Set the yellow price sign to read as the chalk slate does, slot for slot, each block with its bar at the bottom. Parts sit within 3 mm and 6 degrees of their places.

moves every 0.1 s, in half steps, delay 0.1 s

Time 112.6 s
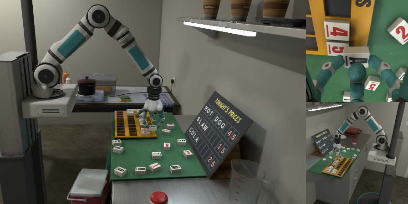C518 R504640578500600499575499434095t500381627i612464629m516521647r513483593l473490647e437503561

R436498615503504500500
R436498615501504501500
R435498614501506501500
R435498614501506501500
R436498613503504500500
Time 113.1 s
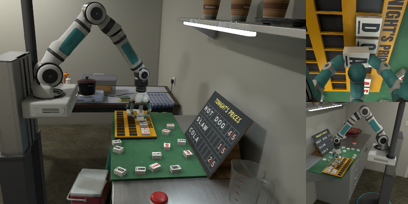C518 R486640610500600499571499430095t500381627i611464629m516521647r513483593l473490647e429500576

R444500601503504500500
R451504585501504501500
R464508562501504501500
R477508539
R489504517
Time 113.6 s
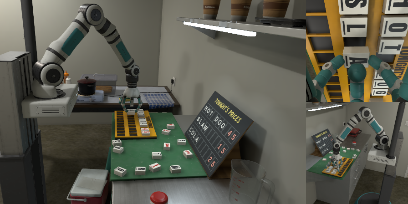C518 R472642634500600499568500427095t500381627i612464629m516521647r513483593l473490647e423502588

hold
hold
hold
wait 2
R498498496
hold
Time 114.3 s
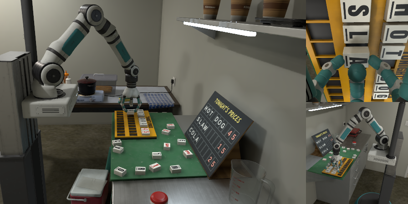C518 R472642635500600500569500427095t500381627i612464629m516521647r513483593l473490647e423503589

R498496496
hold
hold
R498508496
R498518496
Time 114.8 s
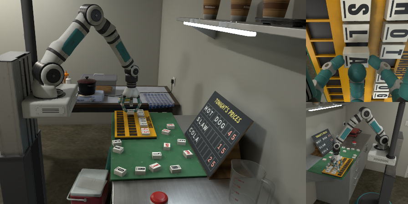C518 R472642635500600500569500427095t500381627i612464629m516521647r513483593l473490647e422502589

R500522497
R499518499
R499512499
R497508497
hold
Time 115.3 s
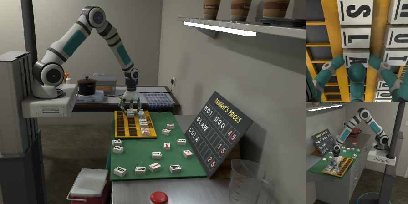C518 R472647635500600500569500427095t500381627i612464629m516521647r513483593l473490647e425505591

R499500499
hold
hold
Rm503504500l491497500
Rm505507500l492497499
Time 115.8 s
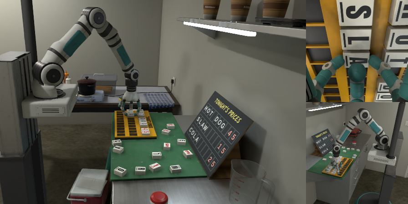C518 R472648635500600500569500427095t500381627i611464629m516521647r513483593l473490647e425506591

Rm506508500l493498498
Rm504505500l493498500
Rm500501500l497500501
Rm498498500l499500501
Rm496496501l501501501
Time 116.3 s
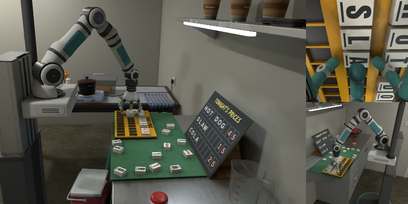C518 R472648635500600500569500427100t500381627i611464629m520527647r513483593l464487646e425505591

Rm497497500
Rm499500500l501501500
Rm501501499
hold
Rm501501500
R498494496m501501500
R498476496
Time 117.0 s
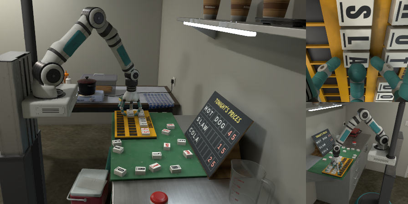C518 R472648635500600500569500427099t500381627i611464629m519526647r513483593l465488647e425506591

R498460496
R501466487500498500500
R508482474
R517494453
R527498430500498500500
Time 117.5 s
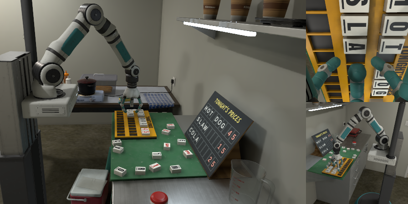C518 R473642631500600500569500428099t500381627i611464629m519526647r513483593l465488647e423502588

R538498404
R543498387500498500500
R544498382
R544498382499496499500
R544498382
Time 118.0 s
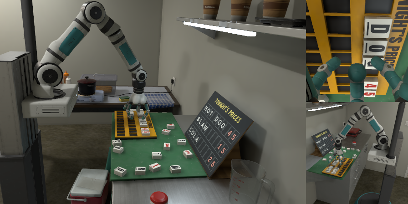C518 R485642603500600501571501429099t500381627i611464629m519526647r513483593l465488647e428499575

R545498381499498499500
R545498381499496499500
R544498382
R544498382499498501500
R545498381499498501500
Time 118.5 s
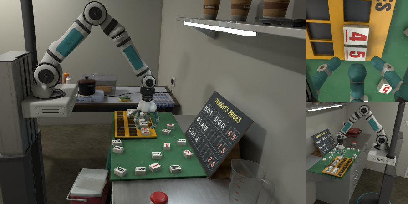C518 R499641571500600501573500431099t500381627i611464629m519526647r513483593l465488647e434500561

R545498381499496499500
R544498382
R546498384499498499500
R546500384499498499500
R544500382499496499500
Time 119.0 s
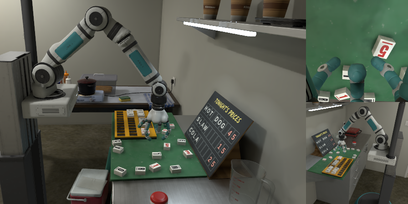C518 R512641539500600501575501434099t500381627i611464629m519526647r513483593l465488647e441505546

R544498382
R546498384499498499500
R544498385499498499500
R539500397499498499500
R532504413499498499500
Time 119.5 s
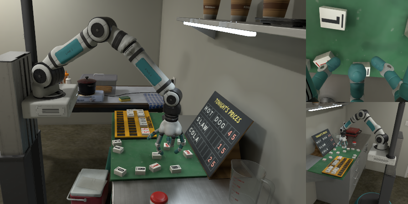C518 R526642507500600501576500436099t500381627i611464629m519526647r513483593l465488647e447515531

R523512437
R516518460
R506512481
hold
R497496500500498500500
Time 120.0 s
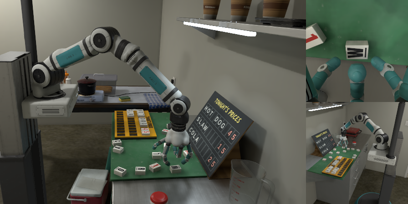C518 R531645495500600500577500436099t500381627i612464629m519526647r513483593l465488647e451524523

hold
R499498501
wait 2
R497498503
R496498504
R497498503
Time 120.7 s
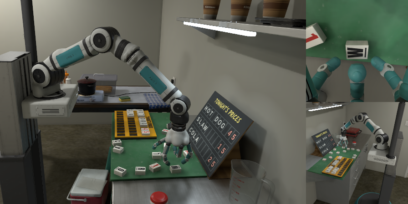C518 R531645495500600500578500437099t500381627i612464629m519526647r513483593l465488647e451524523

hold
hold
R500514500500502500500
R503528500
R503528500
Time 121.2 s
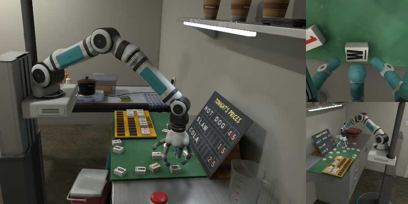C518 R531647495500600500577501436099t500381627i611464629m519526647r513483593l465488647e452525523

R500520500
R497510500
hold
hold
hold
Rm496495500l510503500
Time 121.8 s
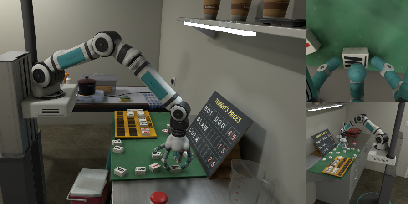C518 R531651495500600500577500436099t500381627i612464629m519526647r513483593l465488647e454528523

hold
Rm497496500l508503500
Rl505502500
Rm497497499l506503499
Rm496495498l509504497
Rm495494498l510505496
Rm493493497l511506495
Rm492492496l511507494
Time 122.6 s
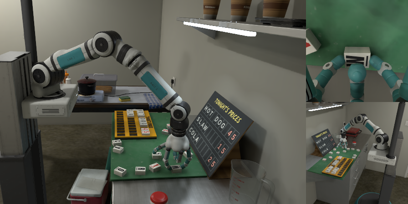C518 R531651495500600500577500436097t500381627i612464629m517523647r513483593l474491648e454528523

Rm490491495l510507494
hold
hold
R497478500
R497456503500498500500
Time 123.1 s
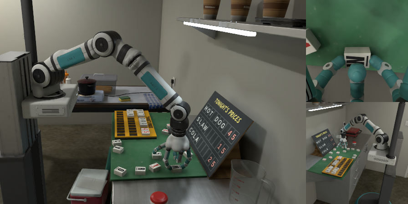C518 R531651495500600500577500436096t500381627i612464629m517522648r513483593l474491647e454528523

R493444510500492500500
R488450519500488500500
R492468514
R496488507500496500500
hold
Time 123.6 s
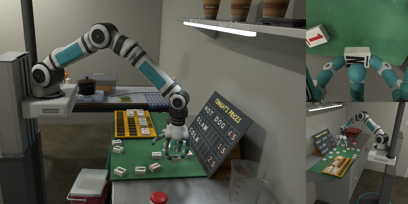C518 R530640498500600500581500441096t500381627i611464629m517522648r513483593l474491647e450521525

R500498500500500500500
R497498503500498500500
R488498522500486500500
R477498545500470500500
R464498576500450500500
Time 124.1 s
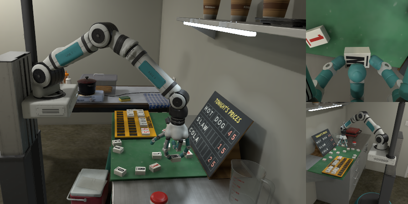C518 R529640500500600500584500445096t500381627i611464629m517522648r513483593l474491647e449520526

R457498599500434500500
R449498614500424500500
R446498619500420500500
R445498621500418500500
R445498621501418501500
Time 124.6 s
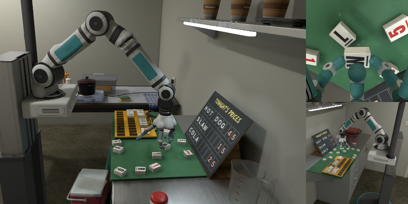C518 R517640527500600500600500505096t500381627i611464629m517522648r513483593l474491647e443508539

R446498619501418501500
R446498619501418501500
R446498619501418501500
R448498621501418501500
R446498619501418501500
